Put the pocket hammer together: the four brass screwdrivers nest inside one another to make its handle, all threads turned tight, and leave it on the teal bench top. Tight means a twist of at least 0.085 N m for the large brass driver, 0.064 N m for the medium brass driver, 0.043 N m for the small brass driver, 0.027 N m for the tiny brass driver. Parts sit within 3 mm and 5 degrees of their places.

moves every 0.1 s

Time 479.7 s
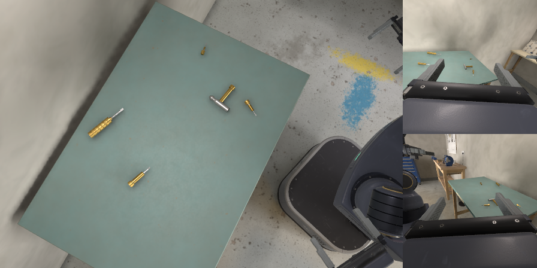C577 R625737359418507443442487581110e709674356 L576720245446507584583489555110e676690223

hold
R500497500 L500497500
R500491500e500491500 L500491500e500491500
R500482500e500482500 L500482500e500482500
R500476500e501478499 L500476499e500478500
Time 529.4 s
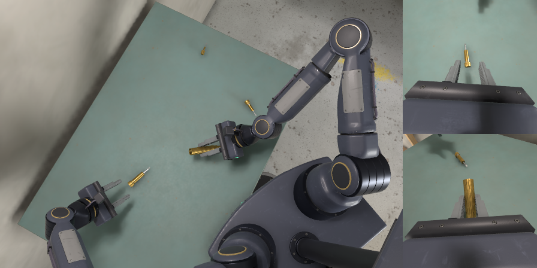C577 R498786300419556482477499597022e593712357 L439781270550574544556511418040e450688198

L491513501491485494500
L499512502496493497500
L502508501498498499500
hold
L501499500
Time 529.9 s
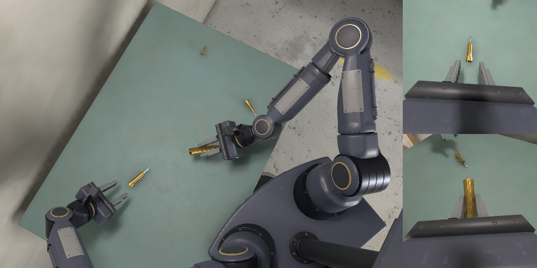C577 R498786300419556482477499597022e593712357 L437786270549575544567500426040e448690200

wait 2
L502502501
L504507503
L507514505500499500500
L509519507
L510521508
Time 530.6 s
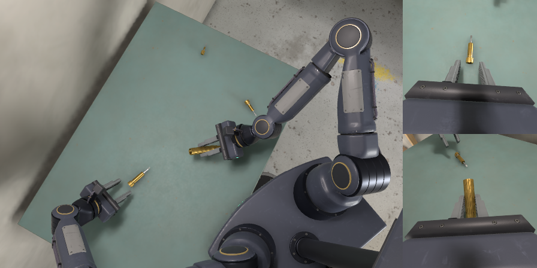C577 R498786300419556482477499597022e593712357 L439792273548575545568500426040e446694202

L509521507
L507516506
L505509504
hold
hold
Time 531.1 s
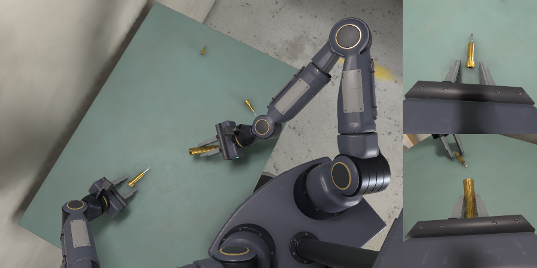C577 R498786300419556482477499597022e593712357 L442799275548575544568500426040e444698204

L501499499
L501499500500499500460
hold
hold
hold
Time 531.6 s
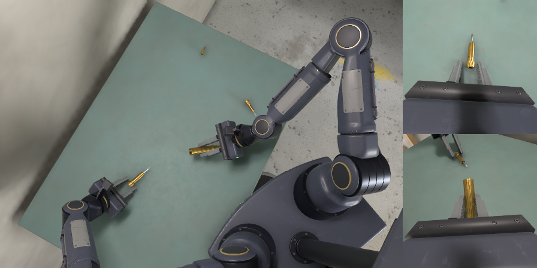C577 R498786300419556482477499597022e593712357 L442799275548575545568500427031e444698204

hold
hold
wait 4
L501494499e501499496
L502487499
L505475500499501500500
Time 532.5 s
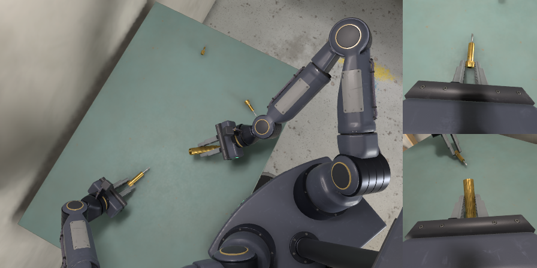C577 R498786300419556481477499597022e593712357 L442797275548576545569500427019e445697203

L509466501495503499500
L517458503484506497500
L526455505472508496500
L532457513465510496500
L534463520463511497500
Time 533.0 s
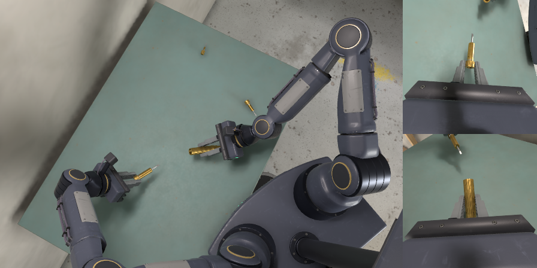C577 R498786300419556482477499597022e593712357 L452776278555583510559470425019e453681218

L532472528462511499500e505510571
L531479533464511500500
L529492530473508501500
L526504521485505501500
L520508510493502500500
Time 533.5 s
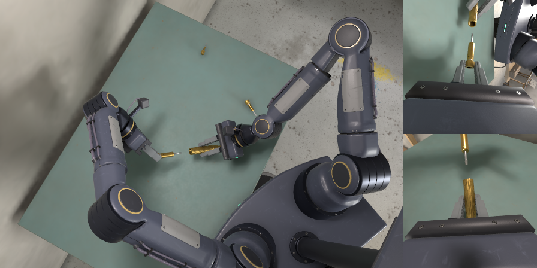C577 R498786301419556482477500597022e593712357 L467769293552574458549433443019e458689251

L514507502
L507504499
hold
hold
L503501500501499500500
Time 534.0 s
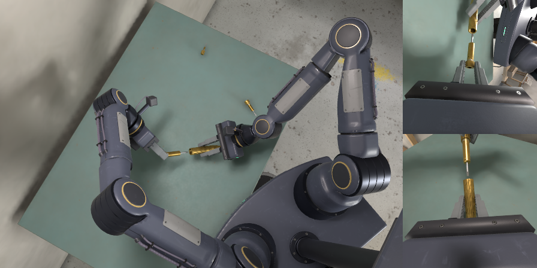C577 R498786301419556481477499597022e593712357 L471771294553573456548432445019e458690253

L506502500
L510504501
L513505502501499500500
L514506502
L513505502
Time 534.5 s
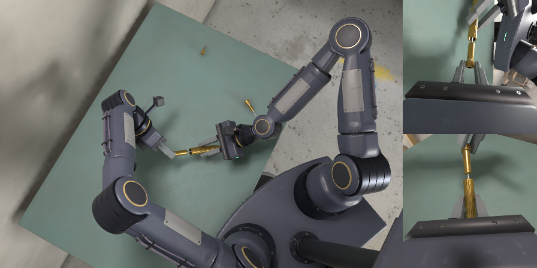C577 R498786301419556482477499597022e593712357 L477774295553574458549433445019e459689254

L510504501
L507503501
L506502501
L505501500
hold
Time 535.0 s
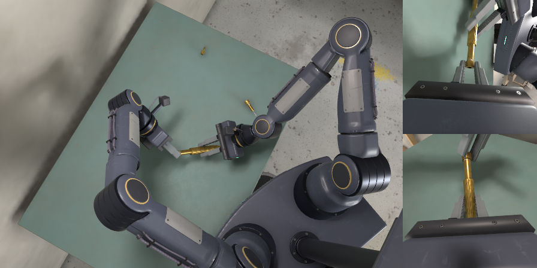C577 R498786301419556482477499597022e593712357 L480775296553574458549433445019e460690255

L502500499
hold
hold
L504501500
L507502501499501501500
L512505502e501505506
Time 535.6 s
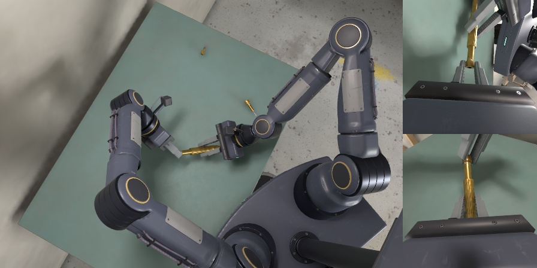C577 R498786301419556481477499597022e593712357 L482776296553574457549433445019e460690256

L516507503
L514506502
L512504502
L509503501
L506503501500500500519
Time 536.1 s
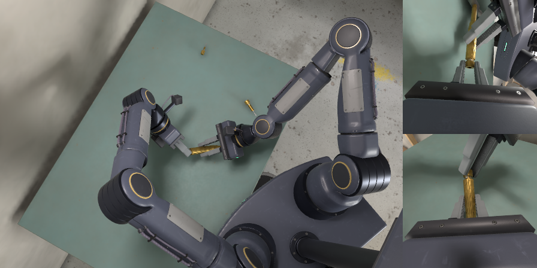C577 R498786301419556481477499597022e593712357 L488779298552574457549433445019e461691259

L503501500
hold
hold
hold
hold
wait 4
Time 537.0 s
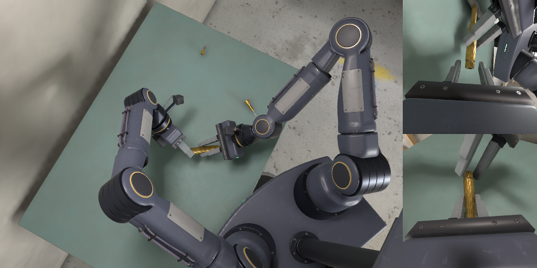C577 R498786301419556481477499597022e593712357 L489780298552574457549433445038e461691259

L500500499503497497500
L500500499505492494500
L501499499504482492500
L502499500502473490500
L501499499495465491500
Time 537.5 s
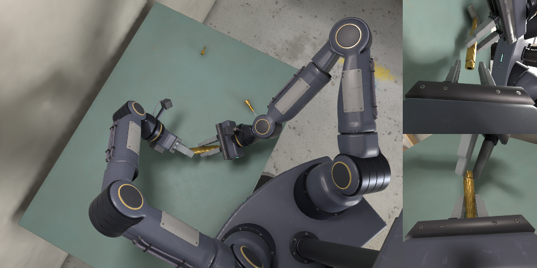C577 R498786301419556481477500597022e593712357 L489780298565570472553431451038e456691250

L500499499488462491500e486502474
L501499500484462489500
L501499500482463487500
L500499499479465486500
L500500499476468485500
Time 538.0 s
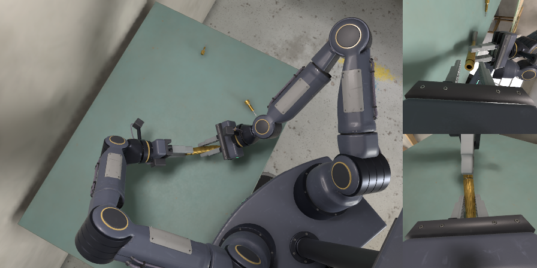C577 R498786301419556481477499597022e593712357 L489780298585553509552415510038e450692239

L501500499474475488500e497503496
L501499499474482491500
L501499500479488495500
L501499500486493497500
L501499499494497498500
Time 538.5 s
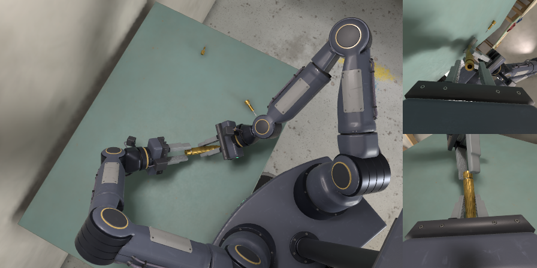C577 R498786301419556482477499597022e593712357 L489780298587545521523425562038e451692239

hold
L501500499
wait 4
L501499500
hold
hold
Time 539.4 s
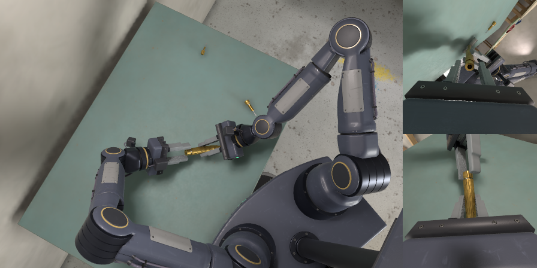C577 R498786301419556481477499597022e593712357 L489780298587544521522426563038e451692240

hold
L501499499499501501494
L502499499499501501462e503498505
L502499499500500500500e503498505
Le501500502
hold
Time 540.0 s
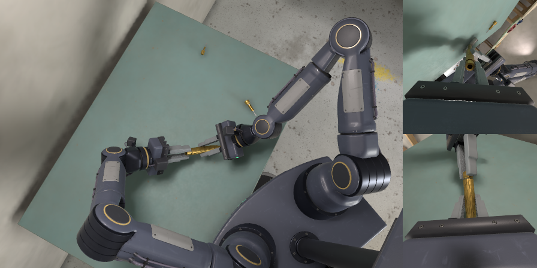C577 R498786301419556481477499597022e593712357 L489780298587545520523427564020e452691241

L500499500503502501500
L501499500520510505500
L501499500538519509500
L501499499547524511500
L501499500549525511500e487514483
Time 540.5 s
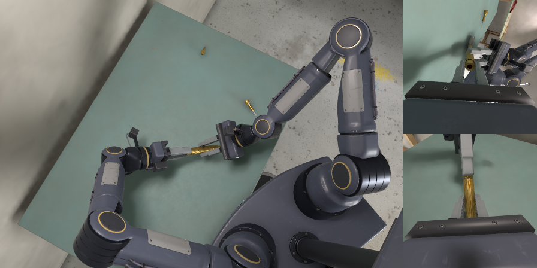C577 R498786301419556482478499597022e593712357 L489780298587545520543411516020e449693237

L500499500548524511500
L500499500549524511500
L501499500549524511500
L501499500549525512500e488519482
L501499500548524511500
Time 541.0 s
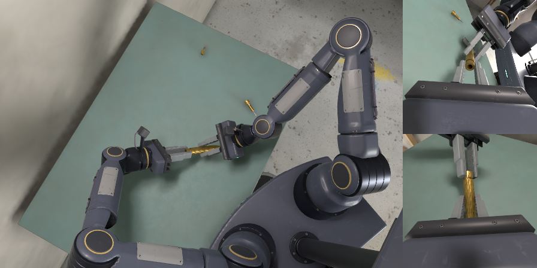C577 R498786301419556482478499597022e593712357 L489780298587545521544450426020e443701227

L501499500549524511500
L501499500549524511500
L501499500548524511500
L501499500549524512500e492527484
L501499500549524511500
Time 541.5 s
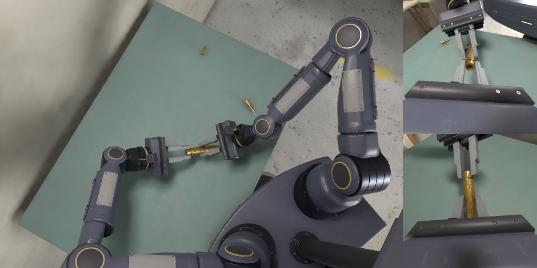C577 R498786301419556482477499597022e593712357 L489780298587545521503538407020e438713219

L501499500549524511500
L501498500549524511500
L501498500549525511500e496532487
L501499500549525511500
L501499500548524511500
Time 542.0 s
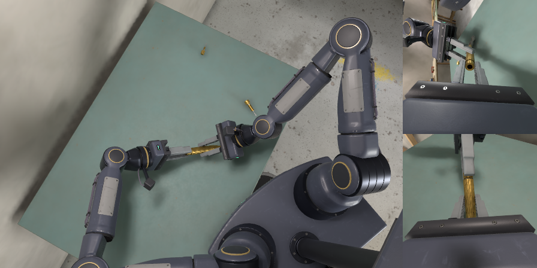C577 R498786301419556482478499597022e593712357 L489780298587544520459589480020e436729212

L501499499549524511500
L501499499549524511500e502535493
L501499500549525511500
L501499500549525511500
L501499500549525511500
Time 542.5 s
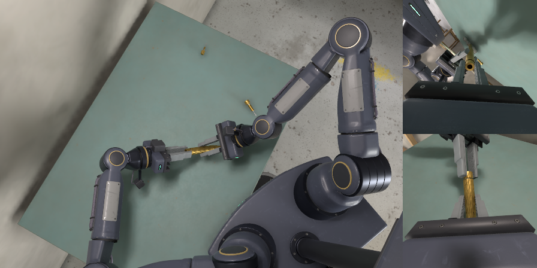C577 R498786301419556482478499597022e593712358 L489780298588544520457554572020e437745209

L501499500549524512500e506532499
L501499500549524512500
R501499499500499500500 L501499500548524511500
L501499500549525511500
L501499500549525511500e510529504
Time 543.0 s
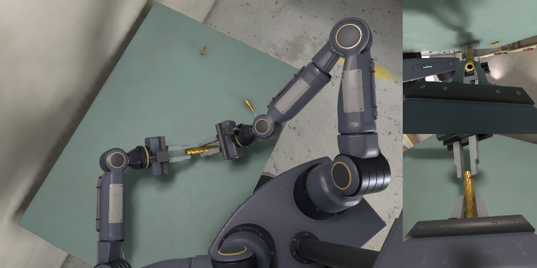C577 R498786301419556481477500597022e593712357 L489780298587545519497466594020e440760209

L501499500549524511500
L501499500549524511500
L501499500546523511510e511523505
L501499500528514506509
L501499500511505502500
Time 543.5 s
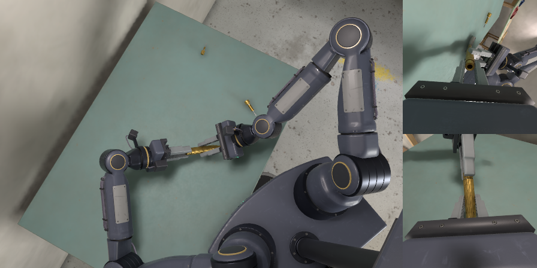C577 R498786301419556481477500597022e593712357 L489780298587546520536415539020e445773211

hold
hold
hold
R501499500 L502499500500500500500
hold
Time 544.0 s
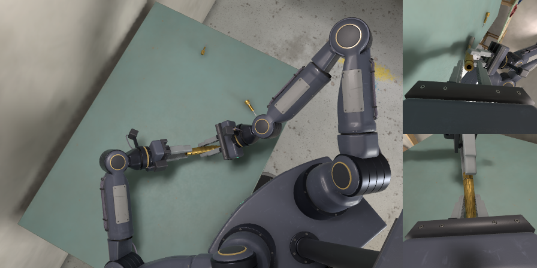C577 R498786300420556481477500597022e593712357 L489780299587545520537414535029e446773211

L501500499
L501500499
hold
hold
hold
L501499499480490495500
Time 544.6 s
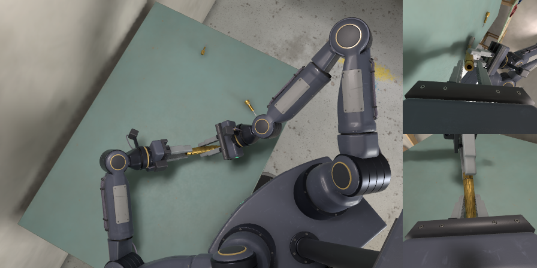C577 R498786300420556481477500597022e593711357 L490780298587545520535415539029e446773211

L501499499460479491500
L500500500453475489500e490478495
L501499500453475489500
L501499500452476489500
L501499499452476489500e491474499
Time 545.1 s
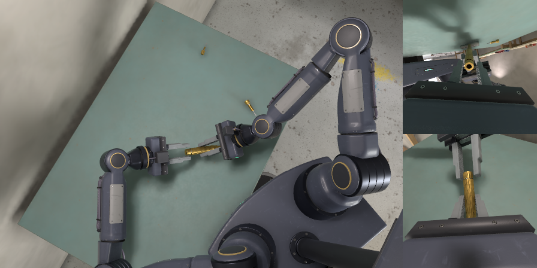C577 R498786300420556481477500597022e593711357 L490780299587545520494468595029e440760209

L500500499452475489500
L501499499451474488500
L501499500452475489500e494472501
L501499500453476489500
L501499500452475488500
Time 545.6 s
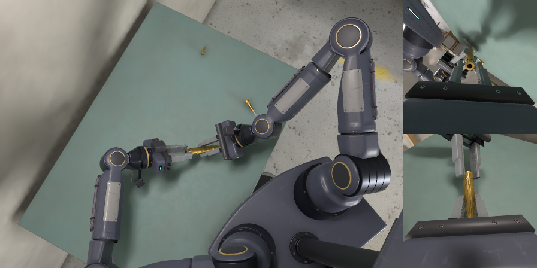C577 R498786300420556481477500597022e593712357 L489780299587545521453563562029e437745209

L501500499452475489500
L501499499452475489500e497469508
L501499500451475489500
L501499500451475488500
L501499499451475488500e502471512
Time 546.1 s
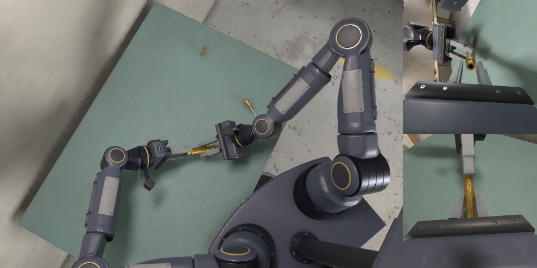C577 R498786300420556481477500597022e593711357 L489780299587545520463586466029e436727213

L501500499453476489500
L501499500453476489500e503476511
L501499500451475489500
L501500499452475489500
L501500499452475489500
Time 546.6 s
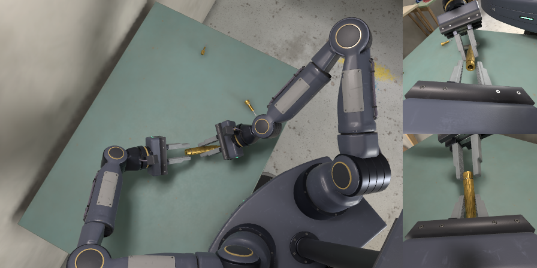C577 R498786301420556481477500597022e593712357 L489780298587545520509526404029e438713219

L501499499451475489500
L501499500451475489500e508480515
L501499500452475489500
L501499499452475489500
L501499499452475489500
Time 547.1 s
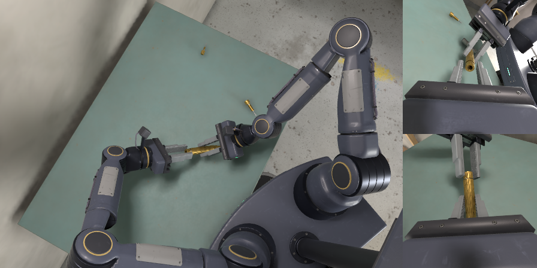C577 R498786301420556481477500597022e593712357 L489780299587545520546439436029e443701228

L501500499451475489500
L501500499452475489500e509488515
L501499500452475489500
L501499499453475489500
L501499500452475489500
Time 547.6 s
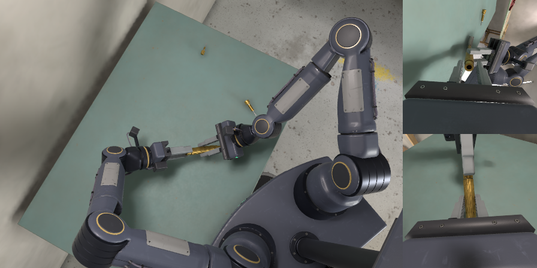C577 R498786301420556481477500597022e593712357 L489780298587545521538413531029e449693237

L501500499456477490500
L501500499473486494500
L501499499490495497500
hold
L501500500500500500471
hold
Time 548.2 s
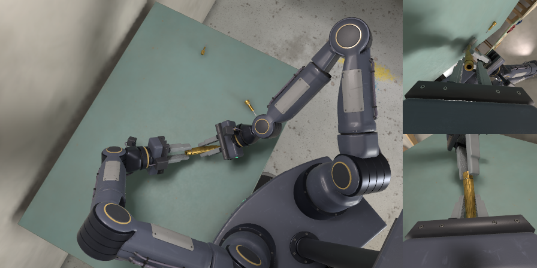C577 R498786301420556481477500597022e593712357 L489780299587545521522427564029e452691241

L501499499
hold
hold
L501499500
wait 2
L501499500520510505500e493507492
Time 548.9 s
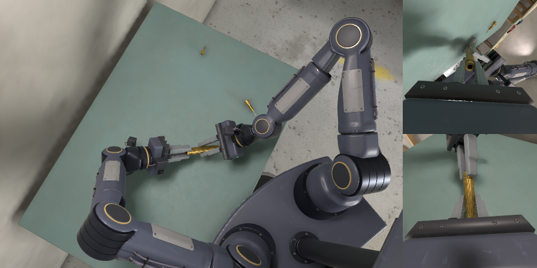C577 R498786301419556481477500597022e593712357 L489780298587545520523427564019e452691241

L501499500540521510500
L501499499548524511500
L500499500549525511500
L500499500549525511500
L501499500548524511500e488517483
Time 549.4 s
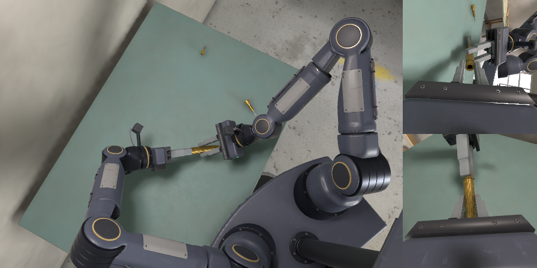C577 R498786301419556481477500597022e593712357 L489780298587545520548413487019e446696234

L501499500549524511500
L501499499548525511500
L501499500549525511500
L501499500548525511500e489522483
L500499500548524511500
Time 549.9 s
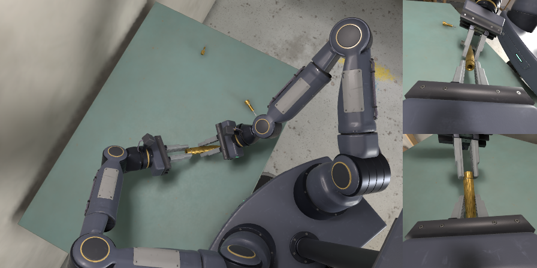C577 R498786301419556481477500597022e593712357 L490780298587545520530484406019e441706224

L500499500548524511500
L501499500549525511500
L501499500549525511500e493528485
L501499500548524511500
L501499500548524511500
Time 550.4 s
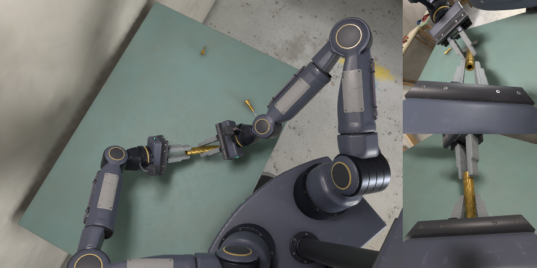C577 R498786301419556481477500597022e593711357 L489780298587545520482566427019e437719216

L501499500549525511500
L501499500549525511500e497534489
L501499500548524510500
L501499500549525510500
L501499500548525511500
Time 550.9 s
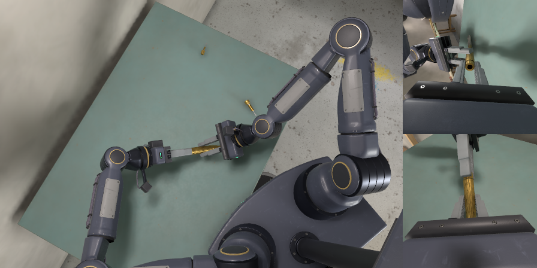C577 R498786301419556481477500597022e593712357 L489780298587545520451585520019e436735211

L501499500549525511500e503535494
L501499500549525511500
L501499500548524510500
L501499500549525511500
L501499500548524511500e507531500
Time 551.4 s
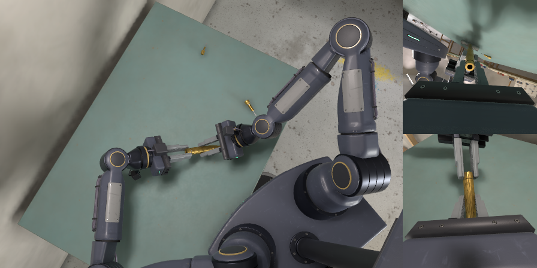C577 R498786301419556481477500597022e593712357 L489780298587545520469519593019e438752208

L501499500548524511500
L501499500548524511500
L501499500548524511500e510528504
L501499500549525511500
L501499500549525511500
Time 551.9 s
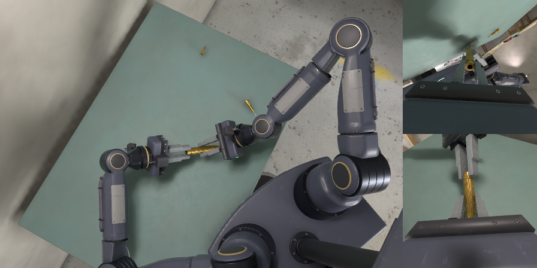C577 R498786301419556481477500597022e593712357 L489780298587545520517435574019e443767210

L501499500546523510510e511523505
L501499500529514506509
L501499500511505502500
hold
hold
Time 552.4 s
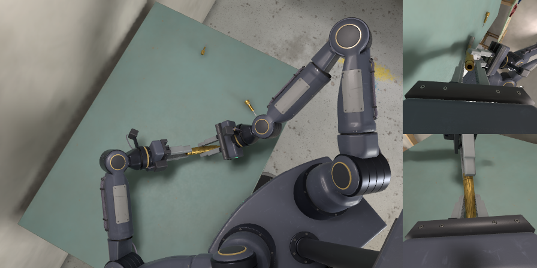C577 R498786300420556481477500597022e593711357 L489780299587545520537413534028e446773211

hold
hold
hold
L501499499
L501499499496498500500
L501499499480490496500
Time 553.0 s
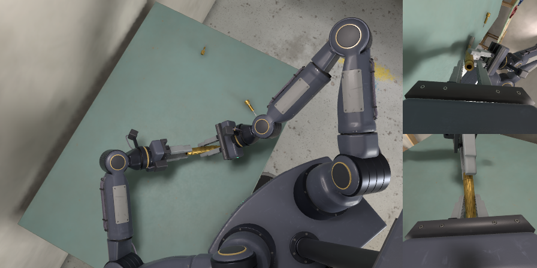C577 R498786300420556481477500597022e593711357 L489780298587545520536414537028e445772211

L501499500462481491500e492484497
L501500500454476489500
L501500500452475489500
L501499499451475489500e491475497
L501499499451475488500
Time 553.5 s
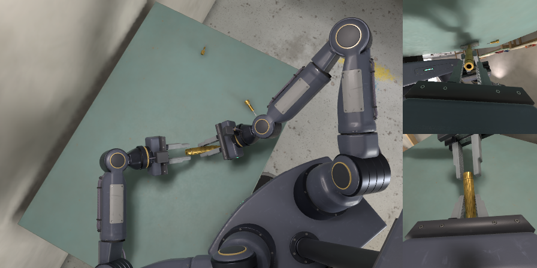C577 R498786300420556481477500597022e593712357 L489780298587545520489477597028e440761209

L501499499452475488500
L501500499452475489500
L501499500452476489500e493471503
L501499500451475489500
L501499500451475488500
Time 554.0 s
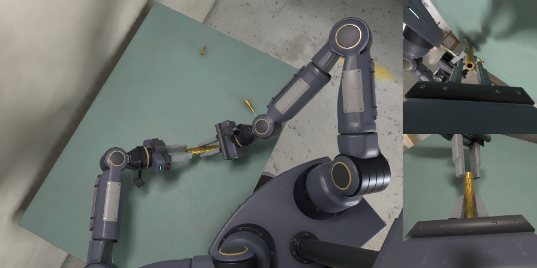C577 R498786300420556481477500597022e593711357 L489780299587545520453563562028e436745209

L501499499453476489500e497472505
L501499499452476489500
L501500499451475489500
L501500500451475488500
L501499500451475488500e501474509
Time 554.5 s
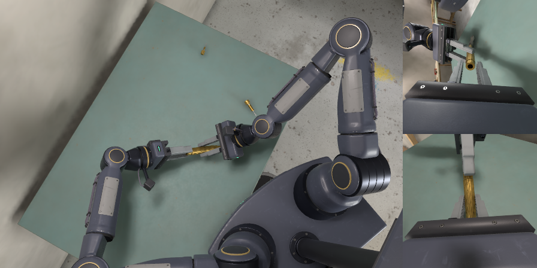C577 R498786300420556481477500597022e593711357 L489780299587544520464587466028e436728213

L501499500452475489500
L501499499452475489500
L501500499452475489500
L501499500451475489500
L501499500452476489500e507478515
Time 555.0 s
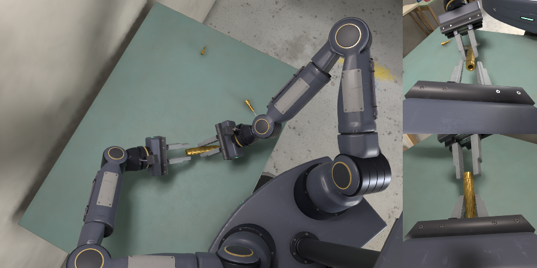C577 R498786301420556481477500597022e593712358 L489780299587545521510526404028e438712220

L501499499453476489500
L501500499452475488500
L501499499451475488500
L501499500452475489500
L501499500453476489500e509484516
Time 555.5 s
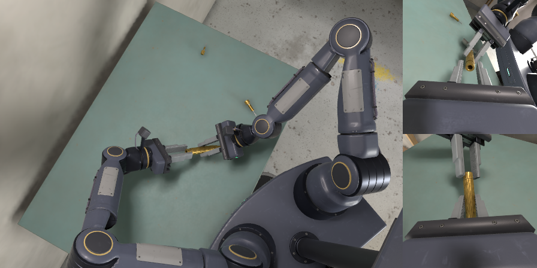C577 R498786301420556481477500597022e593712357 L489780299587545521547439436028e443701228

L501500499452475489500
L501500499452476489500
L501499499451475489500e510489517
L501499500452475489500
L501499499452475489500
